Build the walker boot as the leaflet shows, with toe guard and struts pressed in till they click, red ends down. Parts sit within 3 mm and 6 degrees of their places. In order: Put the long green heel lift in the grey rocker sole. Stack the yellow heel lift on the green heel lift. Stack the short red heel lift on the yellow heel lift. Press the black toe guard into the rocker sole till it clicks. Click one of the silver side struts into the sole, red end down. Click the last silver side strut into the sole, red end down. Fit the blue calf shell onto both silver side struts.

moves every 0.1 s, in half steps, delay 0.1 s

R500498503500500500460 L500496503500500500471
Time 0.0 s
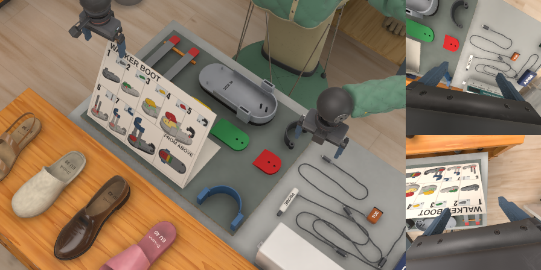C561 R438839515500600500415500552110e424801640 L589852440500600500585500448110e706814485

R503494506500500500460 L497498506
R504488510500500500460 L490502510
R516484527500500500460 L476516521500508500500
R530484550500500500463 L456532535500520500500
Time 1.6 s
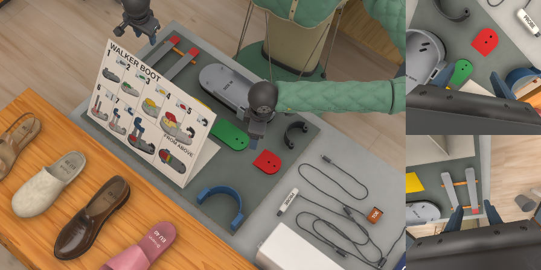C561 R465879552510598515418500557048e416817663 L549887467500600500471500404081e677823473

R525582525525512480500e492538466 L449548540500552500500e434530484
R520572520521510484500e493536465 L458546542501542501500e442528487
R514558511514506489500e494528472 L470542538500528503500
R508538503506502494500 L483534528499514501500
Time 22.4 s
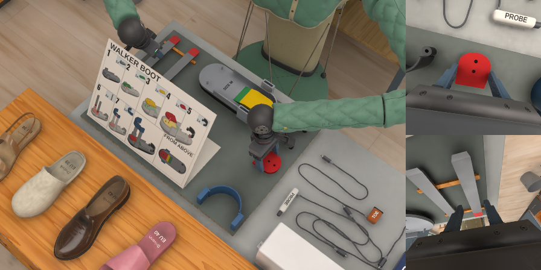C561 R470901557527591532423500564048e414827657 L563911456520597483435500424069e676832471

L503426559
L504422581e493462507
L503428593
L500436602
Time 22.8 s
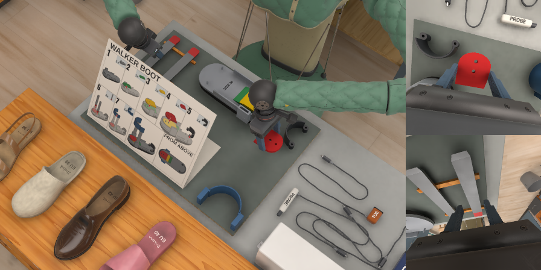C561 R470901557527591532423500564048e414827657 L563896470519597483435499424069e678825473

L496448609
L491466607e459476499
L486490599e451482496
L484518581e449500491
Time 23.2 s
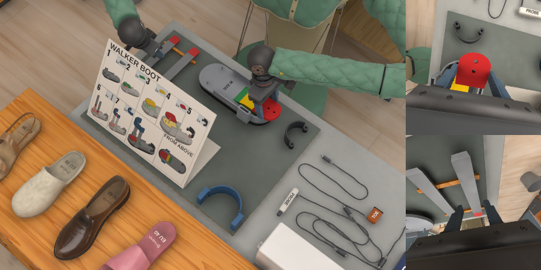C561 R470901557527591532423500564048e414827657 L562887493519597483435499424069e674818474

L487536555e453516490
L493536527e469520491
L497528511
L501514504
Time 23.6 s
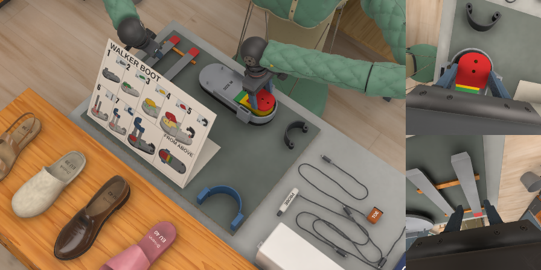C561 R470901557527591532423500564048e414827656 L559894503520597483435500424069e666818472

L503504503
hold
L503498500
hold
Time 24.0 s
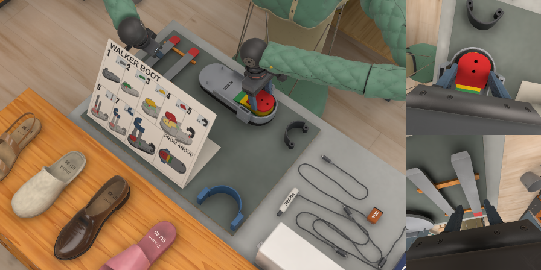C561 R470901557527591532423500564048e414827657 L559895503520597483435500424069e665820472

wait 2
L503498500
L503502500
L503508500
L503512500501500501500
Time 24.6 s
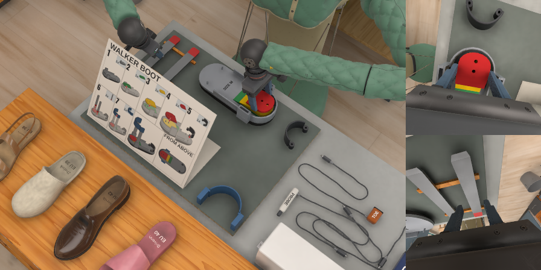C561 R470901557527591532423500564048e414827657 L559896503520597483435500424069e665820472

L503514500
L503512500
L501510501
hold
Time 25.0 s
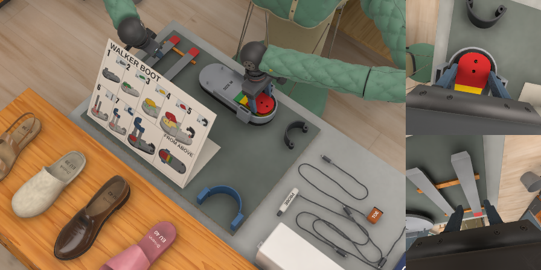C561 R470901557527591532423500564048e414827657 L559899503519597484435500424069e665822471

L503500500
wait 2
L503500500500500500510
L503500500500500500509
hold
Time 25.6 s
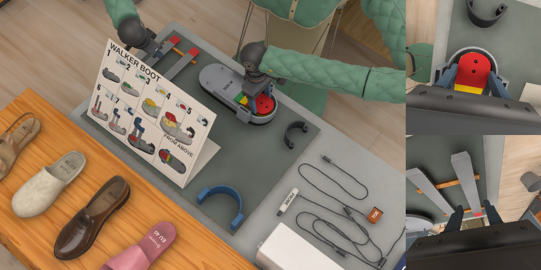C561 R470901557527591532423500564048e414827657 L559900503519597484435500424069e665822471

hold
L501494501
L501486501
L511472494501500501500
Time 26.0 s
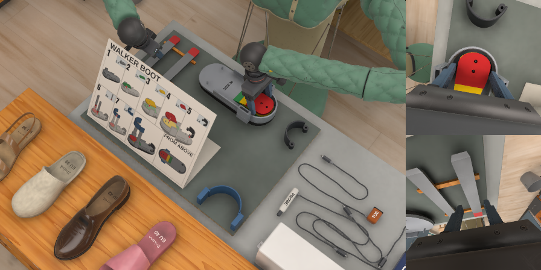C561 R470901557527591532423500564048e414827657 L559899503519597484435500424078e665822471

L530456479504500504500
L551456460507500510530e589504513
L569470445511500514500e616520520
L578486436514500517500e630538526
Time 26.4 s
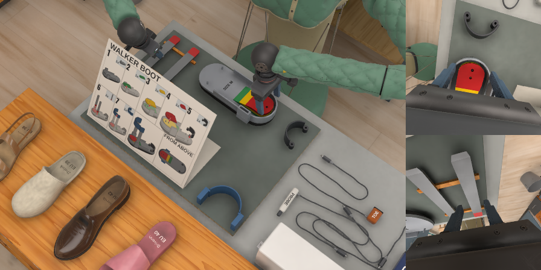C561 R470901557527591532423500564048e414827656 L566891497514598488435500424078e677821473

L578502436516500518500e623550530
L571512444513500516500e605544531
L561518453508500511500
L547520465506500506500
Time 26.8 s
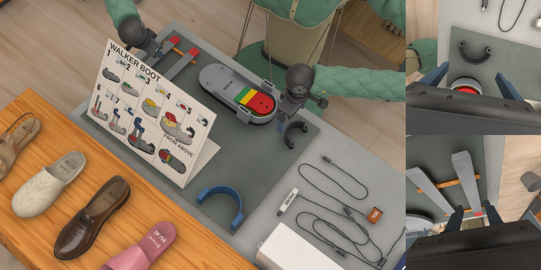C561 R470901557527591532424500564048e414827657 L582893484502600498435500424108e705830480

L533520476503500503500
L517516489
L508508497
L501500501
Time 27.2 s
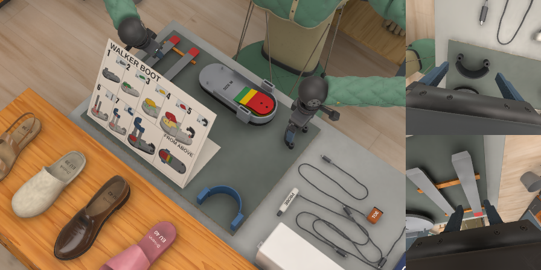C561 R470901557527591532423500564048e414827657 L588897479500600500435500424108e714835484

L501498501
hold
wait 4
L497498503
L496498504
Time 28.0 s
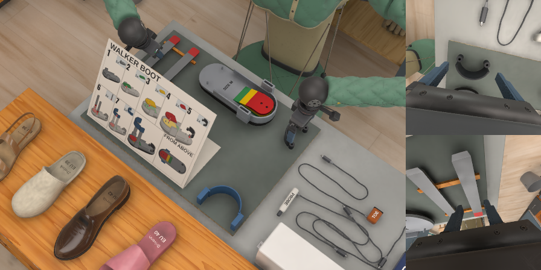C561 R470901557527591532423500564048e414827657 L588897479500600500435500424108e715835485

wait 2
L501496501
L501498501
L501506501
L500516503
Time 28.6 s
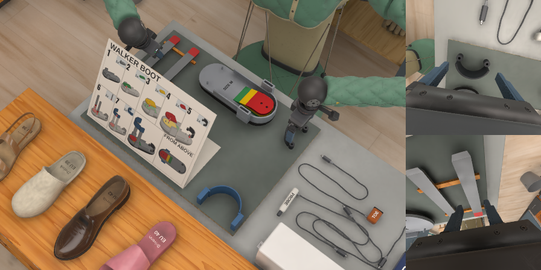C561 R470901557527591532423500564048e414827657 L588898479500600500435500424108e714835484

L500526503
L503536503
L503534503
L501526501e487508493
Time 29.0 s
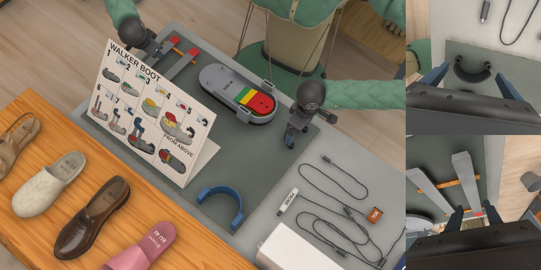C561 R470901557527591532423500564048e414827657 L588904479500600500435500424108e714838484

L500514503e492500494
L501504501500498500500
L501500501
hold
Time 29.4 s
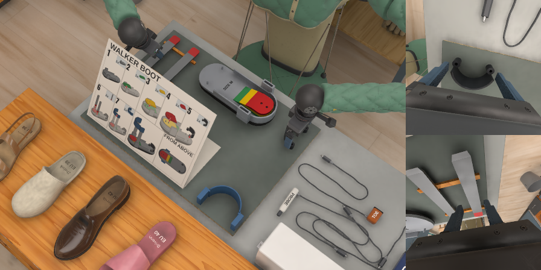C561 R470901557527591532423500564048e414827657 L588908479500600500436500423108e714838484

hold
hold
L500498503500500500472
hold
L501496501
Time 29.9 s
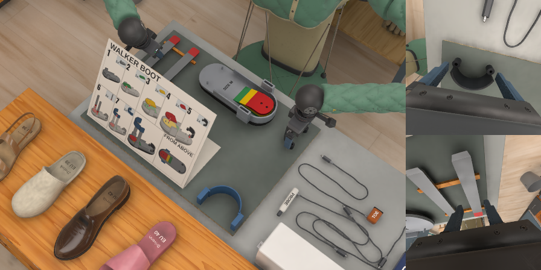C561 R470901557527591532423500564048e414827657 L588908479500600500436500423104e714839484

L501496501
hold
hold
L501492501
L500484503
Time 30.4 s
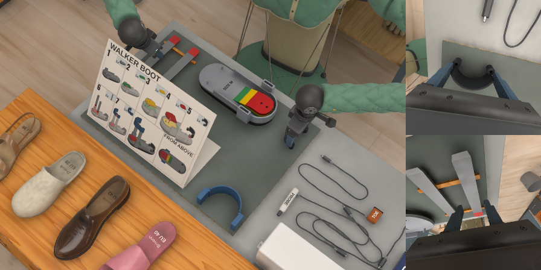C561 R470901557527591532423500564048e414827657 L588908479500600500436500423090e714839484

L496464507
L490434513
L476414527e470462490
L456412547
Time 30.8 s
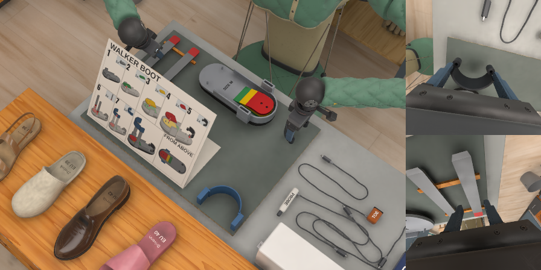C561 R470901557527591532423500564048e414827657 L586898481500600500436500423090e713836484

L435420562
L421438573
L416458578e394456470
L409470582e383460470
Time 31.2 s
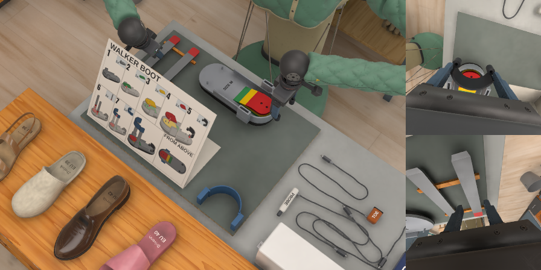C561 R470901557527591532423500564048e414827656 L571883494500600500436500423090e700827479

L409482579e381468474
L409492579e377474479
L407502579e368484481
L407510576e370492486
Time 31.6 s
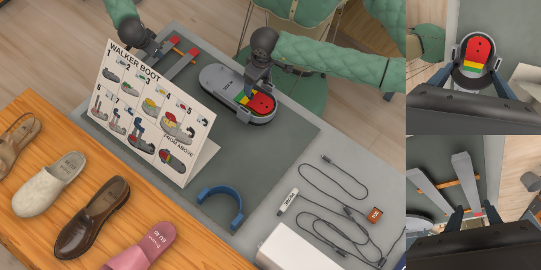C561 R470901557527591532423500564048e414827657 L551880512501600500436500423090e674817474

L409518573e373496491
L415524571e376504497
L424530565e383512501
L435532554e400516504
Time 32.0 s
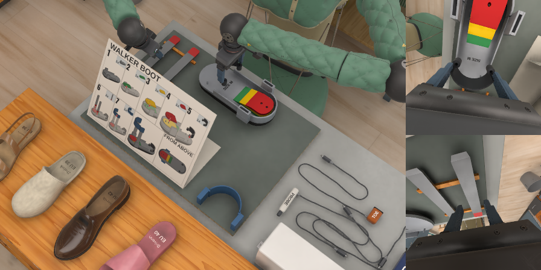C561 R470901557527591532423500564048e414827657 L531885527501600500436501423090e646815472

L452530542e426516503
L469526528
L483518517
L496508507
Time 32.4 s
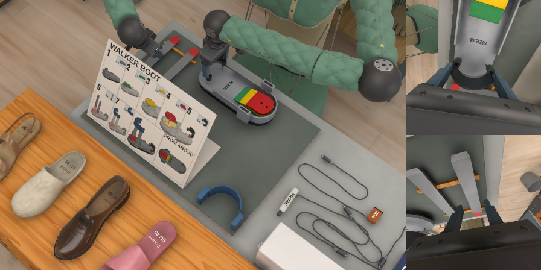C561 R470901557527591532423500564048e414827656 L521892535500600500436500423090e630816473

L500502503
hold
hold
hold
hold
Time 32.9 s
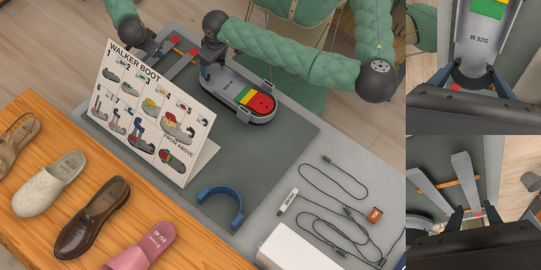C561 R470901557527591532423500564048e414827656 L520893536500600500436500423090e628817473

L506496500
L507496499
hold
hold
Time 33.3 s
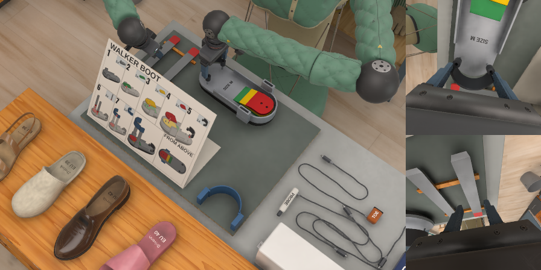C561 R470901557527591532423500564048e414827656 L521893536500600500436500423090e628817473

hold
L503500503
L503502503
L503504503
L501508501
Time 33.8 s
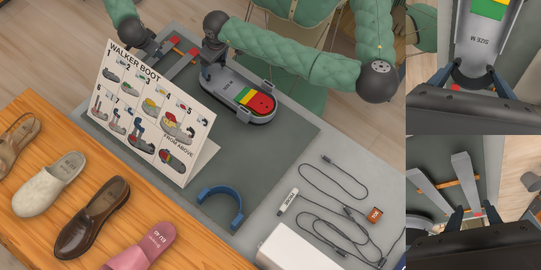C561 R470901557527591532423500564048e414827656 L521894536500600500436500423090e628818473

L503514500
L503520500
L504520501
L503520503
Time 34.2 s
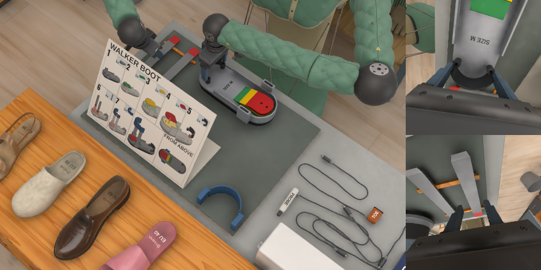C561 R470901557527591532423500564048e414827656 L520897536500600500436500423090e628820473

L501520501496500496500
L500518503494500492500
L500518503494500492500
L501522504494500494500e472502506
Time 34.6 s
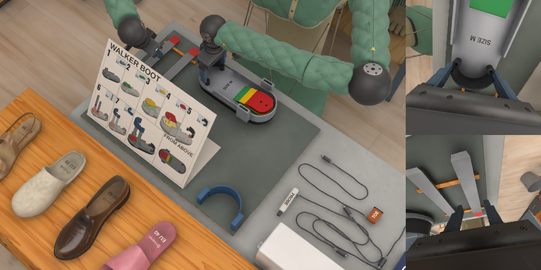C561 R470901557527591532423500564048e414827656 L520901536504600497436500423090e624821473

L504522501497500497500
L506524500
L506526500
L506528500
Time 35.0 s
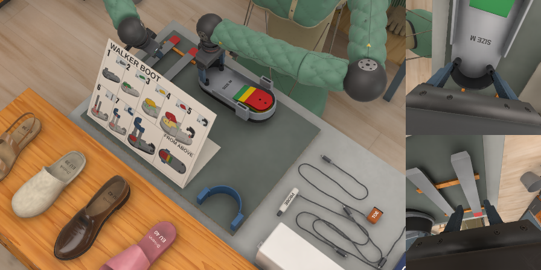C561 R470901557527591532423500564048e414827656 L519901537506600495436500423090e620819474

hold
hold
L510516499
L510508499
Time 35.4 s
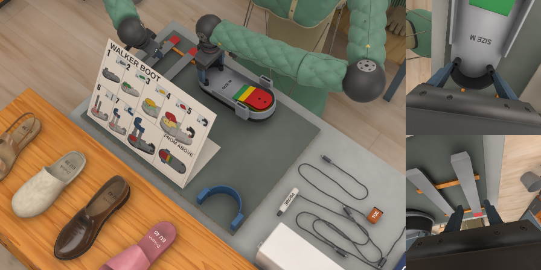C561 R470901557527591532423500564048e414827656 L519902537507600496436501423090e620819474

L511500497503500506500
L513492496506500508500
L514486494507500507500
L510484496506500503500
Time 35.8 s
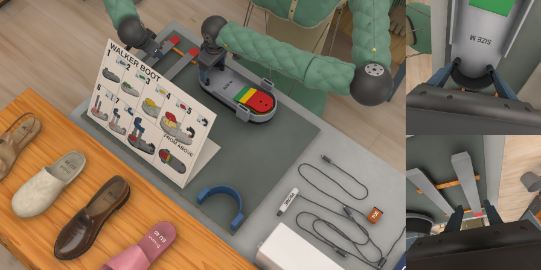C561 R470901557527591532423500564048e414827656 L520901536500600499436499423090e625821473

L507486499503500500500
L503488500
hold
hold
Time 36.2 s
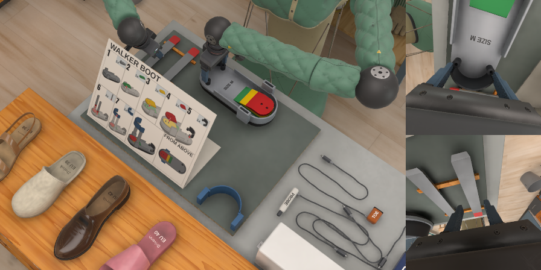C561 R470901557527591532423500564048e414827657 L521899536498600502436500424090e629822472

hold
L504500501
L504506501499500499516
L503506500
L503502500
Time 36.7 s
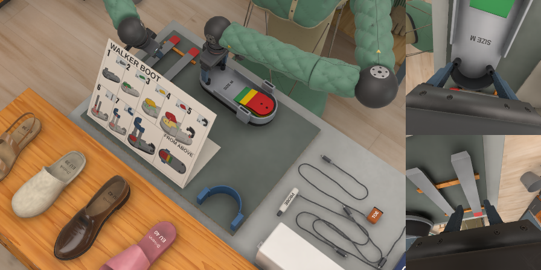C561 R470901557527591532423500564048e414827656 L521900536498600501435500424090e628822472

hold
hold
L504490499
L508480494
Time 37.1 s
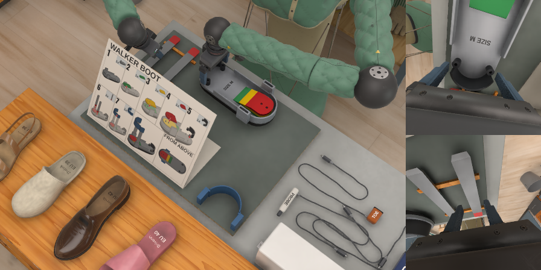C561 R470901557527591532423500564048e414827656 L521900536499600501436500424106e628822472

L524468473e534492497
L540456449500500500460e562488494
L550454422500500500460e585496492
L550462402500500500460e591506492
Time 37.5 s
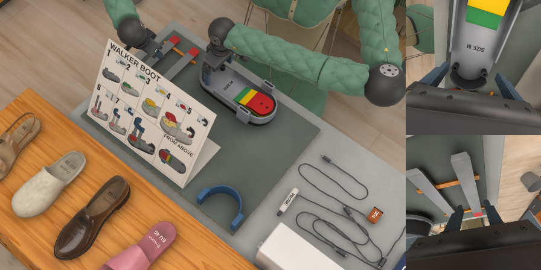C561 R470901557527591532423500564048e414827656 L525894530499600501436500423106e637819472

L544472388500500500460e578512496
L534478387500500500460e565514497
L526482384499500499468e551516497
L521488383e538516499
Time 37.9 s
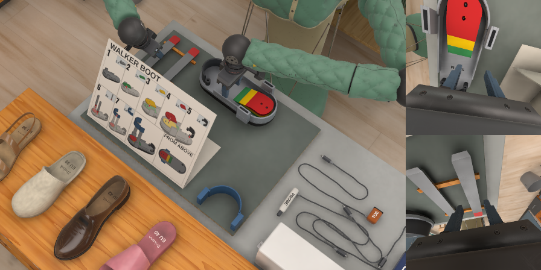C561 R470901557527591532423500564048e414827657 L534888507499600502436501424042e656820471

L517492381e528520497
L511496381e514518497
L506498381497500500500e501518496
L503502381e493516496
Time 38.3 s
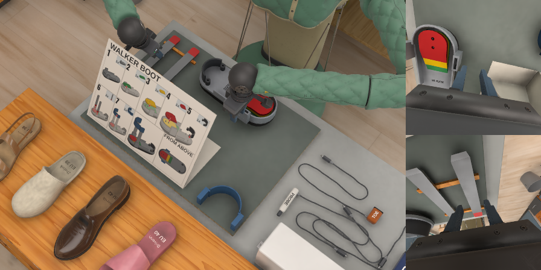C561 R470901557527591532423500564048e414827657 L537886481499600502435501424031e664823471

L499506380
L496508383
L492510384497500500500e460524491
L489512390e453518493
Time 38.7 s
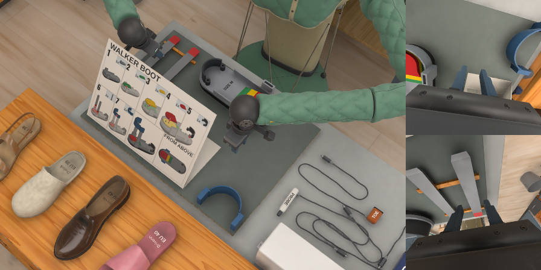C561 R470901557527591532423500564048e414827657 L537888454500600501435501424031e663826470

R504504504 L487516402e451520493
R506514508 L489518421e453524493
R508526511 L492518443e458520494
R513534513 L494514466
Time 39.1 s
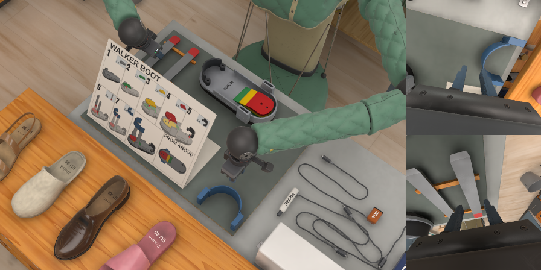C561 R470903558527591532423500564048e413827657 L535891432500600501435501424031e657829469

R513530513 L497510483
R510522510 L500504494
R507514507
R506506503
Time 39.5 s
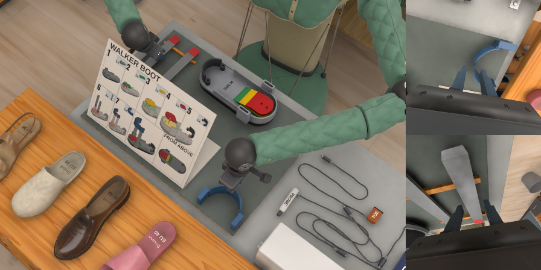C561 R472910560527591532423500564048e413831658 L534894427500600500435500424031e654831469

R504500501
hold
hold
R501496501500500500468
hold
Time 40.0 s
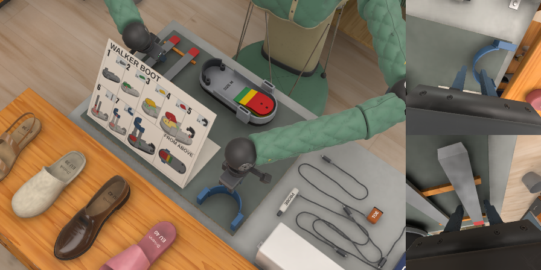C561 R472911560527591532423500564048e413831658 L533894427500600500435500424031e654831469

R503496500
hold
hold
R506490500
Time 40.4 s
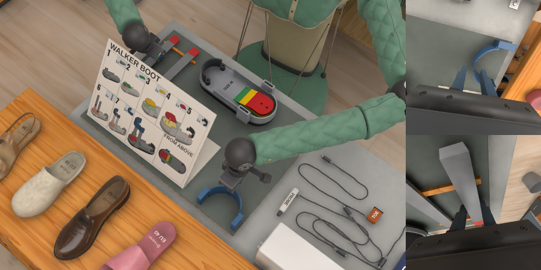C561 R472911560527591532423500564031e413831658 L533894427500600500435500424031e654831469

R513478499499500501500
R528458494496500504500e506478477
R548438489492500508500e507464476
R562426480482500516500e511456472
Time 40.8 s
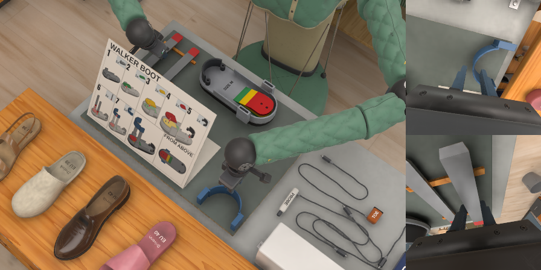C561 R476905559525592530423500564031e413829657 L533894427500600500435500424031e654831469

R568420475473500524500e516448467
R571420466466500528500e517440466
R571424463463500531500
R571428458462500532500
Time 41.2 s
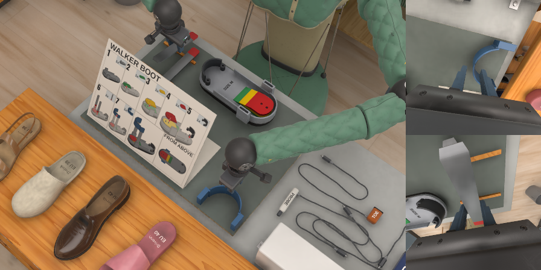C561 R491889553507599509424500564031e416817653 L534894427500600500435500424031e654830469

R571432455462500532500e534430435
R571434449462500532500e544424425
R574436444462500532500e551422415
R575440439462500532500e559426404
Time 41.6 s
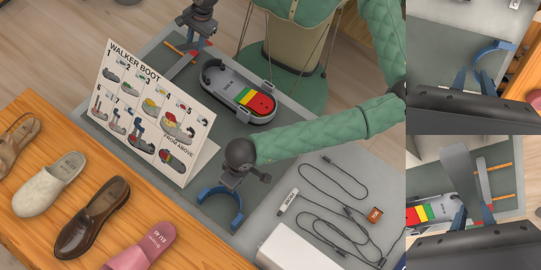C561 R506875542483597480424499565031e424800640 L534894427500600500435500424031e654831469

R572446434463500531500e567430400
R572452428462498532500e579434393
R571458424462498532500e589442388
R565468421462500532500e593454387
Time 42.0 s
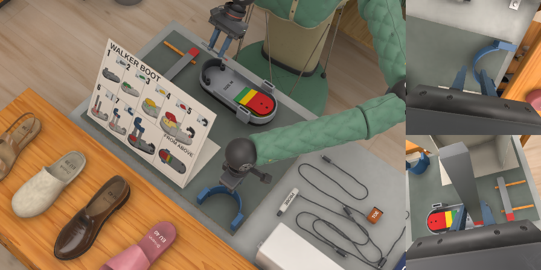C561 R522864527461580455424499564031e440782619 L534894427500600500435500424031e654831469

R565474415460500531500e602462381
R559484415465500530500
R554494415467500527500
R543504424476500521500
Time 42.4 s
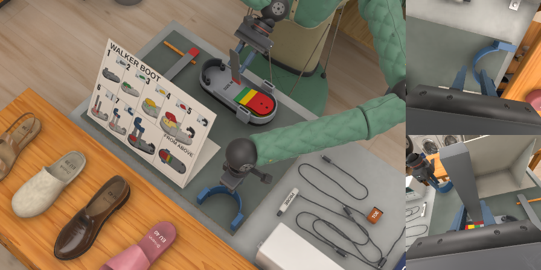C561 R536860508445555436424499565031e463772595 L534894427500600500435500424031e654830469

R533510434484500513500
R520514452492500506500
R514514469
R506508486499500501500 L499496504
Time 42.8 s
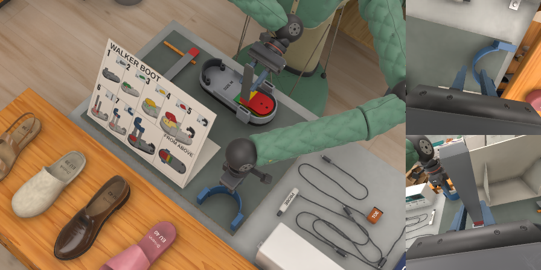C561 R543863494441543431424500565031e477773580 L534894427500600500435500424031e654830469

R501504496
hold
hold
hold
hold
